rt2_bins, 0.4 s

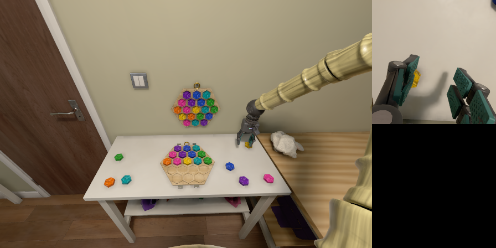R 667 -507 69, 0 0 -100, 41 91 0, 57. Base. Head -13 36. Camera 135 -21 660, 79 -18 -59, -22 -97 0

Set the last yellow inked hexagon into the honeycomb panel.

0 136 91 120 128 127 116 124 128 128 128 128 128
